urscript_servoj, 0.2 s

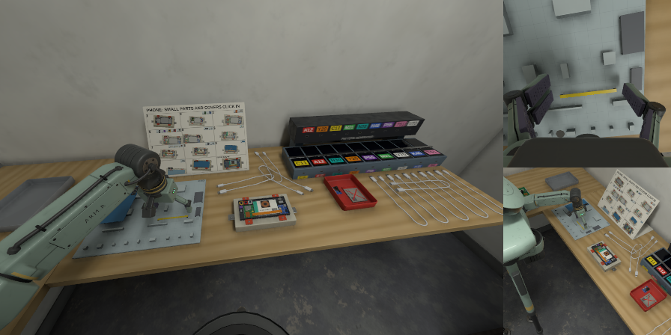R joints -86 92 79 117 -90 -89 -23, 659 203 35, 21 0 -98, -14 -99 -3, 106. Torso joints 596. Base. Camera 241 -12 518, 78 -11 -62, -14 -99 0
servoj([-1.5018, 1.6011, 1.3718, 2.0344, -1.5779, -1.5519, -0.3934])
rq_move(30)
set_torso([0.596])
set_base([0.000, 0.000, 0.0000])

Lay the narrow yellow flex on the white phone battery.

servoj([-1.5079, 1.5833, 1.3866, 2.0398, -1.5638, -1.5432, -0.3910])
